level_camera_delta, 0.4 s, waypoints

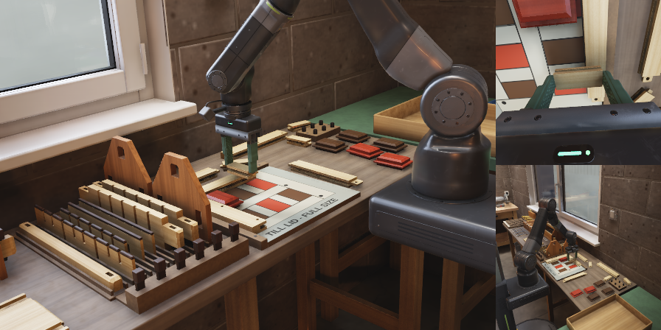R -45 485 1322, 0 100 1, -71 0 71, 71. Base. Camera 1359, -2 35 94, 100 6 0

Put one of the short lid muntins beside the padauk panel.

R487501435499500500490
